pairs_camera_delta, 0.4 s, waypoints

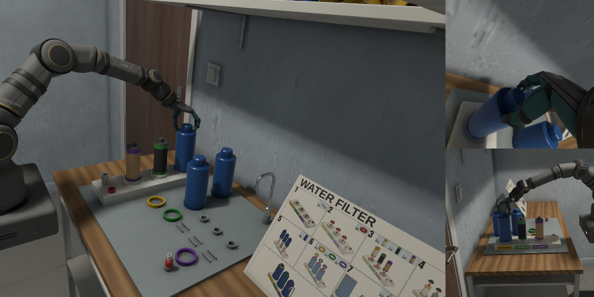R -136 -79 1132, 3 89 46, 100 -7 7, 56, tips 14 3 104, 20 72 105, 5 72 105. Base. Camera 608, 12 -91 -39

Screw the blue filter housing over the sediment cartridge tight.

position x=-1 y=+2 z=+0 rotation rx=-1.7 ry=-44.7 rz=-23.4 grip=-3 thumb thumb_x=-2 thumb_y=+4 thumb_z=+0 index index_x=+0 index_y=+0 index_z=+0 middle middle_x=+0 middle_y=+0 middle_z=+0 | base forward=+0 left=+1 turn_left=+0.0
